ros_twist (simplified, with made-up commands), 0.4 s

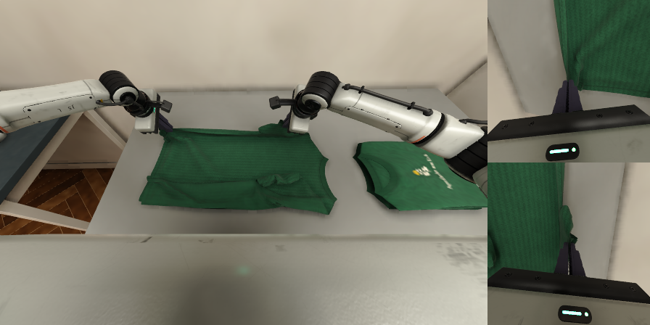R 583 -161 912, 50 1 -86, 85 -15 50, 4. L 594 297 876, 39 1 -92, -92 -2 -39, 3. Base. Head 0 58. Camera 139 0 1351, 53 0 -85, 0 -100 0

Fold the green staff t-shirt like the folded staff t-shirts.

right_twist: {linear: {x: -0.080, y: 0.001, z: 0.009}, angular: {x: -0.04, y: -0.10, z: 0.08}}
right_gripper: {position: 0.002}
left_twist: {linear: {x: -0.045, y: -0.001, z: 0.006}, angular: {x: 0.00, y: -0.16, z: 0.00}}
left_gripper: {position: 0.002}
cmd_vel: {linear: {x: 0.000, y: 0.000}, angular: {z: 0.000}}
head: {pan: 0.00, tilt: 0.00}
